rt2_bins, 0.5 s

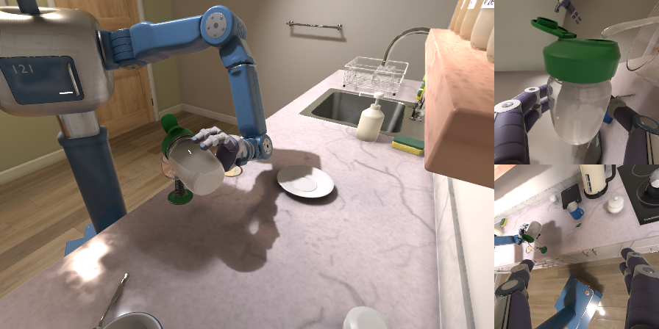R 576 -194 390, 36 56 -75, 51 -79 -34, 126, tips 0 -75 146, 12 74 147, -12 74 147. L 592 295 153, 50 -82 27, -8 -36 -93, 73, tips 0 47 145, 12 -43 147, -12 -42 147. Camera 1032 200 425, -77 36 -53, 40 91 4

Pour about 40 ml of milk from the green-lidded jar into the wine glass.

0 128 128 128 128 128 128 0 128 128 128 128 128 128 128 128 128 128 128 129 130 123 128 137 128 128 128 128 128 128 128 128 128
